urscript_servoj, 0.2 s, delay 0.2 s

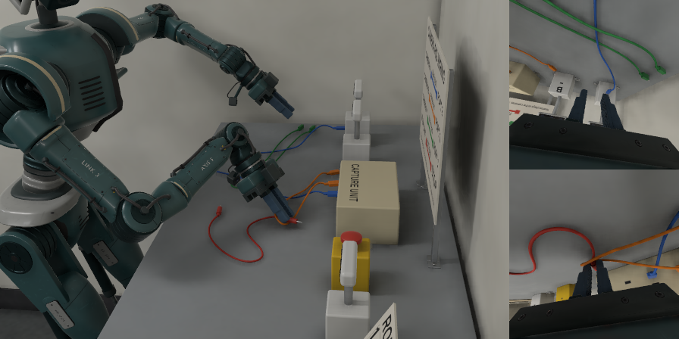R joints 43 7 -61 90 2 -98 77, 530 -36 880, 59 -22 -78, 35 94 1, 10. L joints 60 86 -77 120 42 -42 55, 487 386 967, 72 -1 -69, 1 100 0, 26. Torso joints 427. Base. Camera 704 -1265 1587, -17 89 -43, 98 17 -5
servoj([0.7450, 0.1227, -1.0695, 1.5751, 0.0351, -1.7061, 1.3447]) # right
rq_move(231) # right
servoj([1.0415, 1.5046, -1.3415, 2.0937, 0.7357, -0.7320, 0.9632]) # left
rq_move(195) # left
set_torso([0.427])
set_base([0.000, 0.000, 0.0000])

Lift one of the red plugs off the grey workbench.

servoj([0.6885, 0.1108, -1.1075, 1.6747, -0.0139, -1.7894, 1.3865]) # right
rq_move(255) # right
servoj([1.0416, 1.5043, -1.3413, 2.0942, 0.7354, -0.7328, 0.9635]) # left
